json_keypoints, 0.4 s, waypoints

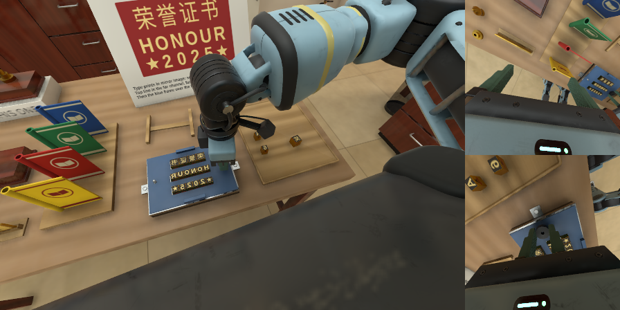R 415 -79 49, 1 0 -100, -96 27 -1, 25. L 450 350 233, 0 0 -100, 20 -98 0, 110. Base. Head -20 58. Camera 200 -24 426, 49 -18 -85, -35 -94 0
{"right": {"points": [413.6, -79.2, 168.7, 436.3, -85.0, 48.9, 392.9, -72.7, 48.6]}, "left": {"points": [449.7, 349.5, 353.1, 463.0, 286.2, 232.9, 436.8, 413.6, 233.3]}, "base": [0.0, 0.0, 0.000], "head": [-0.353, 1.015]}

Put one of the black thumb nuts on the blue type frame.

{"right": {"points": [413.1, -79.6, 160.5, 431.5, -83.8, 40.7, 397.2, -74.8, 40.3]}, "head": [-0.352, 1.014]}
